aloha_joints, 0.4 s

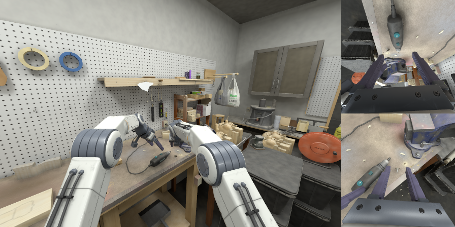R joints -21 46 55 -19 39 -150, 961 22 116, 67 3 -74, 4 -100 -1, 40. L joints 3 39 64 26 50 -49, 927 138 123, 50 -31 -81, 55 83 2, 75. Torso joints 615. Camera 253 7 506, 97 7 -25, 7 -100 0
[0.054, 0.679, 1.112, 0.460, 0.866, -0.861, 0.94, -0.366, 0.805, 0.963, -0.337, 0.685, -2.622, 0.50, 0.615]

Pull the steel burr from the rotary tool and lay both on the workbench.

[0.056, 0.676, 1.113, 0.460, 0.868, -0.862, 0.94, -0.367, 0.805, 0.958, -0.335, 0.691, -2.624, 0.50, 0.615]
